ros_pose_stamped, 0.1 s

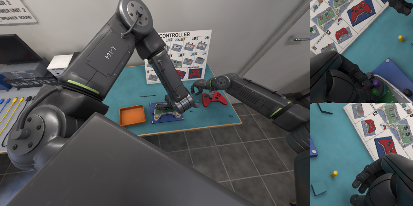R 570 2 52, 0 0 -100, 41 91 0, 9, tips 12 28 104, 20 50 105, 6 50 105, -8 33 56, -18 33 50. L 426 91 54, -2 3 -100, -81 -58 0, 2, tips 13 -32 105, 20 -45 106, 5 -48 105, -8 -34 53, -18 -33 49. Base. Head 29 59. Camera 114 33 567, 45 25 -86, 48 -88 0
right_pose: {position: {x: 0.5702, y: 0.0022, z: 0.0518}, orientation: {x: -0.210, y: -0.978, z: 0.001, w: 0.001}}
right_gripper: {position: 0.0087}
right_thumb: {thumb_x: 0.0123, thumb_y: 0.0285, thumb_z: 0.1042}
right_index: {index_x: 0.0203, index_y: 0.0495, index_z: 0.1052}
right_middle: {middle_x: 0.0056, middle_y: 0.0500, middle_z: 0.1055}
right_ring: {ring_x: -0.0081, ring_y: 0.0334, ring_z: 0.0559}
right_little: {little_x: -0.0182, little_y: 0.0327, little_z: 0.0501}
left_pose: {position: {x: 0.4262, y: 0.0915, z: 0.0538}, orientation: {x: -0.889, y: 0.458, z: 0.017, w: 0.008}}
left_gripper: {position: 0.0024}
left_thumb: {thumb_x: 0.0129, thumb_y: -0.0316, thumb_z: 0.1048}
left_index: {index_x: 0.0199, index_y: -0.0455, index_z: 0.1057}
left_middle: {middle_x: 0.0051, middle_y: -0.0479, middle_z: 0.1049}
left_ring: {ring_x: -0.0083, ring_y: -0.0337, ring_z: 0.0535}
left_little: {little_x: -0.0176, little_y: -0.0330, little_z: 0.0485}
base: {forward: 0.0000, left: 0.0000, turn_left: 0.000}
head: {pan: 0.502, tilt: 1.024}

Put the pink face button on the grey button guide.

right_pose: {position: {x: 0.5702, y: 0.0020, z: 0.0518}, orientation: {x: -0.210, y: -0.978, z: 0.002, w: 0.001}}
right_gripper: {position: 0.0092}
right_thumb: {thumb_x: 0.0122, thumb_y: 0.0284, thumb_z: 0.1042}
right_index: {index_x: 0.0203, index_y: 0.0496, index_z: 0.1052}
right_middle: {middle_x: 0.0056, middle_y: 0.0499, middle_z: 0.1055}
right_ring: {ring_x: -0.0081, ring_y: 0.0333, ring_z: 0.0559}
right_little: {little_x: -0.0178, little_y: 0.0327, little_z: 0.0497}
left_pose: {position: {x: 0.4258, y: 0.0917, z: 0.0513}, orientation: {x: -0.889, y: 0.457, z: 0.017, w: 0.008}}
left_gripper: {position: 0.0000}
left_thumb: {thumb_x: 0.0139, thumb_y: -0.0344, thumb_z: 0.1035}
left_index: {index_x: 0.0200, index_y: -0.0444, index_z: 0.1048}
left_middle: {middle_x: 0.0051, middle_y: -0.0475, middle_z: 0.1052}
left_ring: {ring_x: -0.0083, ring_y: -0.0338, ring_z: 0.0539}
left_little: {little_x: -0.0182, little_y: -0.0329, little_z: 0.0492}
base: {forward: 0.0002, left: 0.0000, turn_left: 0.000}
